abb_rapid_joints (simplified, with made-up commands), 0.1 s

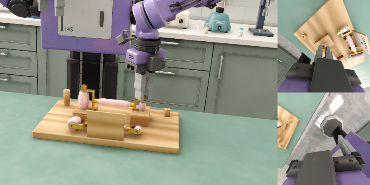R joints 147 40 79 123 105 108 -90, 290 -83 255, 0 0 -100, -72 -70 0, 94. L joints 121 39 55 86 87 94 -131, 563 233 95, 0 0 -100, 64 -77 0, 13. Torso joints 671. Camera 1467 229 437, -94 -1 -35, -4 100 7
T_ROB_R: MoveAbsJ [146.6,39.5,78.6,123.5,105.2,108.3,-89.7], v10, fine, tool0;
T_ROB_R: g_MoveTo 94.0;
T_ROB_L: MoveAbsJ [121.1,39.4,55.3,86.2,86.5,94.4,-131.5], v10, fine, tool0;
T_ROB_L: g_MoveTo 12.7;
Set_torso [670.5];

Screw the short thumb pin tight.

T_ROB_R: MoveAbsJ [146.6,39.4,78.6,123.4,105.1,108.3,-89.8], v10, fine, tool0;
T_ROB_L: MoveAbsJ [121.2,39.1,54.8,85.9,87.0,94.1,-165.6], v20, fine, tool0;
T_ROB_L: g_MoveTo 7.6;
